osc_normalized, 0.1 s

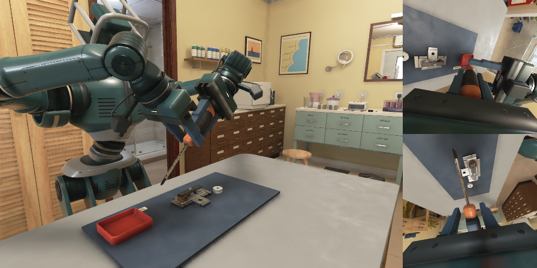R 544 -85 172, -1 66 -75, -100 -1 1, 45. L 545 -62 189, 1 -73 -69, 0 -69 73, 29. Base. Camera 905 -434 279, -67 72 -19, 73 68 0

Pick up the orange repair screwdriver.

[0.000, 0.000, 0.000, 0.000, 0.000, 0.000, 0.17, 0.000, 0.000, 0.000, 0.000, 0.000, 0.000, 1.00, 0.000, 0.000, 0.000]
